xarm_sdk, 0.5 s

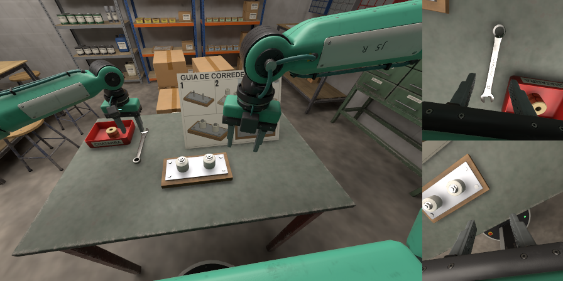R 400 -129 213, 1 1 -100, -36 -93 -2, 55. L 632 228 107, 1 0 -100, 1 100 0, 55. Base. Camera 136 -11 500, 71 -9 -70, -13 -99 0
right.set_servo_cartesian([400.4, -129.0, 212.9, -179.1, -0.3, -20.9])
right.set_gripper_position(427)
left.set_servo_cartesian([632.1, 228.2, 106.9, -179.9, 0.8, 179.4])
left.set_gripper_position(428)
base.move(0.0, 0.0, 0.0)

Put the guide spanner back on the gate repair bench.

right.set_servo_cartesian([386.7, -148.1, 224.1, -179.5, -0.1, -20.9])
left.set_servo_cartesian([632.8, 228.4, 130.8, -179.9, 0.6, 179.4])
